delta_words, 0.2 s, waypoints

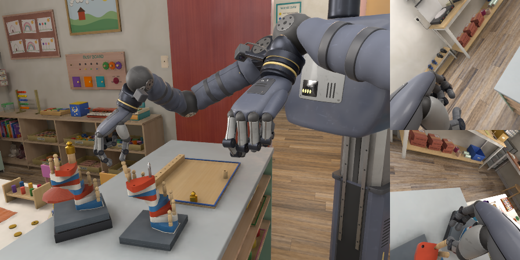R -227 284 791, 10 99 3, -94 10 -32, 19, tips 16 35 122, 24 70 125, 7 69 125, -10 41 66, -21 39 60. L 83 187 496, 0 100 0, 74 0 67, 9, tips 18 -30 106, 18 -64 107, 7 -44 74, -10 -40 66, -22 -39 59. Base. Camera 541, -1 26 96, 100 5 0

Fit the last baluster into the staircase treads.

R right 2 up 4 tipaway 0 open 9t498490502i500501500m500500500r500500499l500500500 L right 0 open 1t500500500i500500500m500500500r500500500l500499500 B500500500
